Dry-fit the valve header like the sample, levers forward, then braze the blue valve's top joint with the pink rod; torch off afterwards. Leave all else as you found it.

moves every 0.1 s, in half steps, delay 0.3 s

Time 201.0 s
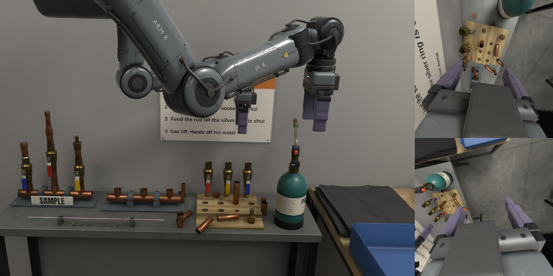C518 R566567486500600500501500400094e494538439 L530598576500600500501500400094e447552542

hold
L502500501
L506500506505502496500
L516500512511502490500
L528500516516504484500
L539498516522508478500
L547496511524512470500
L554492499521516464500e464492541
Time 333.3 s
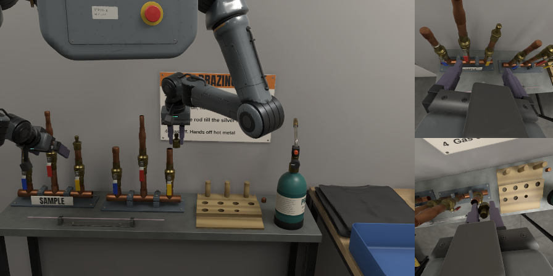C518 R472611579500597526600499501026e534566500 L376617557514562577598500482094e363558428

hold
hold
R500516500
R501530503503500499500
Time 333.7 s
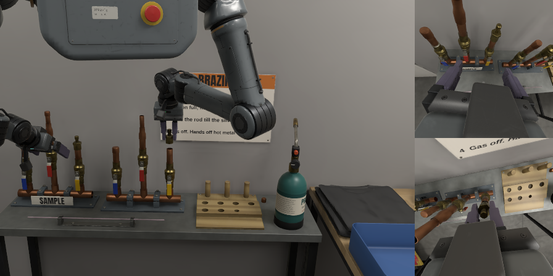C518 R469610581500597525600500501026e531568501 L376617557514562577598500482094e363558428

R501530503
R502526501
R498524499
R500524500
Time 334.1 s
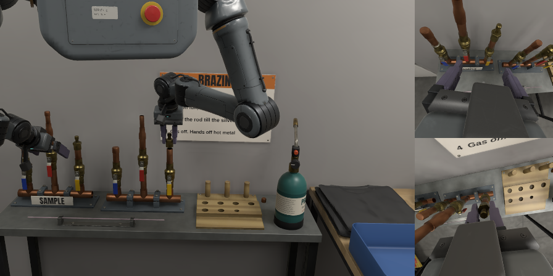C518 R469615581500596526600500501026e535567504 L376617557514562577598500482094e363558428

R503522499
R502520497
R502514497
hold
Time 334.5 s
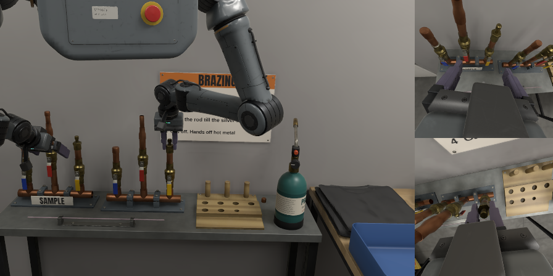C518 R469620581500596526600500501026e537566506 L376617557514562577598500482094e363558428

hold
R502508497
R501504498500500500517
R500502500
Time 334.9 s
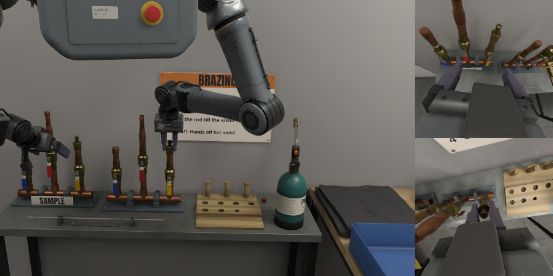C518 R469620581499596527600500501026e537566506 L376617557514562577598500482094e363558428

hold
hold
hold
hold
